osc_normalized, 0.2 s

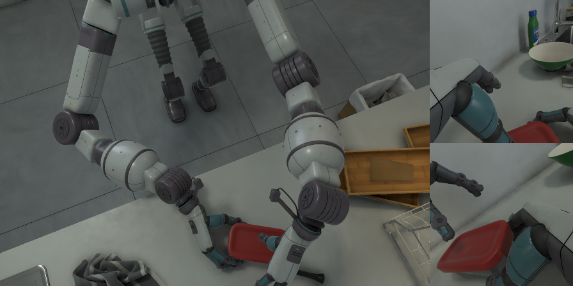R 942 -140 21, 48 77 -42, 85 -53 1, 76, tips 21 10 154, 30 108 155, 12 106 153. L 1020 -125 126, -7 -36 -93, -83 54 -14, 119, tips 19 15 151, 30 -128 154, 6 -130 154. Camera 997 -241 1048, -33 14 -93, 38 93 0

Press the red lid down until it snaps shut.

[0.000, -0.002, 0.000, 0.000, 0.000, 0.000, -0.63, 0.003, -0.054, 0.000, 0.001, 0.047, 0.000, -0.018, 0.061, 0.006, -0.064, 0.080, 0.163, 0.000, 0.000, 0.000, -1.00, 0.000, 0.000, 0.000, 0.000, 0.000, 0.000, 0.000, 0.000, 0.000]
